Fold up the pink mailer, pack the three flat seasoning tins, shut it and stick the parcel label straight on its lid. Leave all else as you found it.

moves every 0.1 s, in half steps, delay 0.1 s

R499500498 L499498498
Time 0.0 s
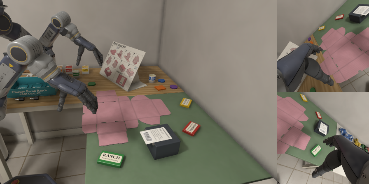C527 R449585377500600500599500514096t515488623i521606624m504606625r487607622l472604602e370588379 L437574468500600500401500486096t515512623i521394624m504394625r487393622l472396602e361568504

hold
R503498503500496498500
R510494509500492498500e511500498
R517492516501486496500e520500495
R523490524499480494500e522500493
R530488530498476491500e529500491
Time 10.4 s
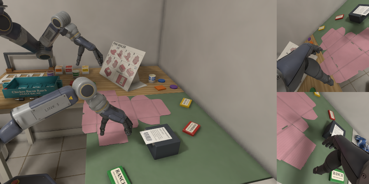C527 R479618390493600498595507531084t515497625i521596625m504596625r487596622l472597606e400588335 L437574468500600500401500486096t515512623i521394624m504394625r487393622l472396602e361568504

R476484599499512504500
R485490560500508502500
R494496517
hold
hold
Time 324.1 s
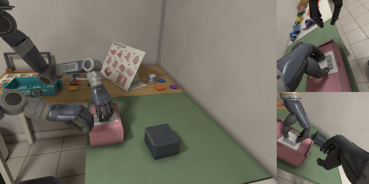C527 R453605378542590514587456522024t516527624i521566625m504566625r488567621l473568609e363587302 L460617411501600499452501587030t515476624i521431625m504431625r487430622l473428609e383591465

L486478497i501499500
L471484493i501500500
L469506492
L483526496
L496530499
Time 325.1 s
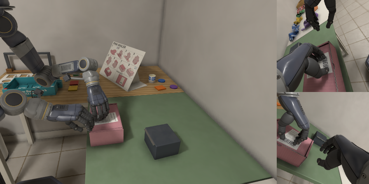C527 R453606378542590514587456522024t516527624i521566625m504566625r488567621l473568609e363587302 L455615410500600500452500588030t515475624i521431625m504430625r487430622l473428609e380592464

L506452586491484494500
R496498501 L508462601489482493500e474500521
L511468606490480491500e474498521
L513470606490480491500
L512470604490480491500
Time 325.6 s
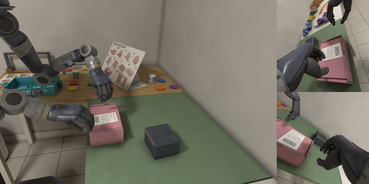C527 R453605378542590514587456522024t516527624i521566625m504566625r488567621l473568609e363587302 L458603432507599492439511579030t515475624i521431625m504430625r487430622l473428609e374592468

L510470603489480493500
L507476580491484494500
L503488538
hold
L499498498
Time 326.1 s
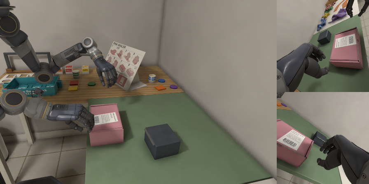C527 R453605378542590514587456522024t516527624i521566625m504566625r488567621l473568609e363587302 L460597454515598485430521568030t515475624i521431625m504430625r487430622l473428609e372591472

hold
hold
L498500500
R496500499
hold
hold
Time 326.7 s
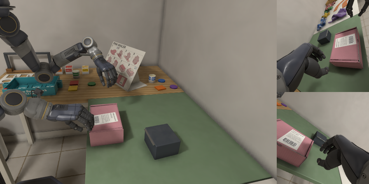C527 R453606378542590514587456522024t516527624i521566625m504566625r488567621l473568609e363587302 L460597454515598486430521568030t515475624i521431625m504430625r487430622l473428609e372591472

hold
R496486483t499491500i500509500m500510500r500509500l499510500 L493488511t500509500i500491500m500491500r500491500l500491500
R494470466t499483500i500518500m500516500r500516500l500517500e490480473 L486476523t500518500i500482500m500483500r500483500l500483500
R492464457t500476500i500524500m500523500r500522500l500520499 L483470529t500524500i500476500m500478500r500482501l500478497
R492466457t500476500i500524500m500521501r500520501l500519497 L483472527t500522500i500482500m500479500r500482500l500483495
R492466457i500515500m500517500r500517500 L483472527i500488500m500487500r500486499l500490496
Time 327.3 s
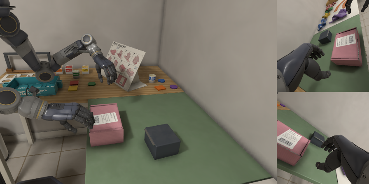C527 R452601372542590514587456522058t515511624i521584626m504583625r488583622l473586609e361583297 L458593459515598486430521568064t515492625i521413626m504414625r487414622l472410609e372590474

R493468463t500492500l500506498 L486474525r500491499
R495480478l500504498 L490484514
hold
R499500498
hold
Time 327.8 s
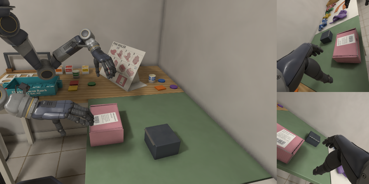C527 R451594365542590514587456522090t515494625i521599626m504599625r488600622l473597606e357577292 L456588463515598485430521568090t515506624i521401626m504401626r487400621l472400605e372588477

hold
hold
hold
hold
hold
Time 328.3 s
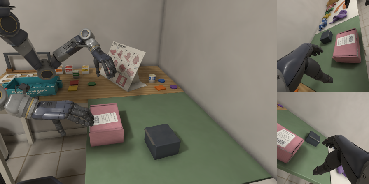C527 R451595364542590514587456522090t515494625i521599626m504599625r488600622l473597606e357577292 L456588463515598486430521568090t515506624i521401626m504401626r487400621l472400605e372588477

hold
hold
hold
hold
hold
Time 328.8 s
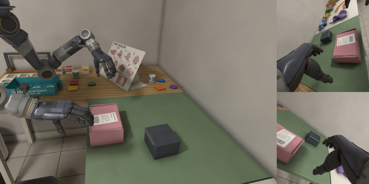C527 R451595364542590514587456522090t515494625i521599626m504599625r488600622l473597606e357577292 L456588463515598486430521568090t515506624i521401626m504401626r487400621l472400605e372588477

done
